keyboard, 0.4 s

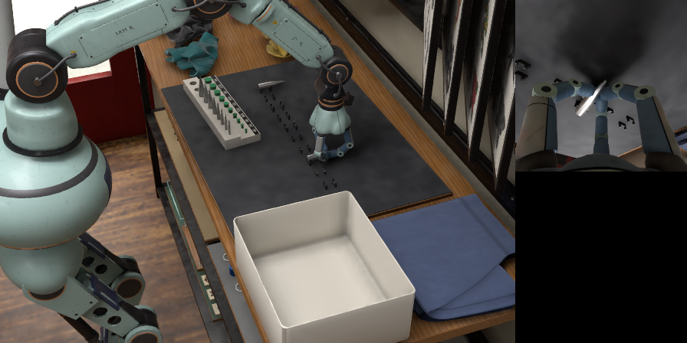R 134 1126 1477, -2 100 -1, 44 0 -90, 5, tips 0 -19 133, 6 3 132, -5 4 133. Base. Camera 1151, -2 62 78, 100 3 0

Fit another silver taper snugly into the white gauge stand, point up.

> a37 r37 w6 i4 e1 l1 x2 thumb 0 1 -2 index -3 -1 -3 middle 2 -2 -3
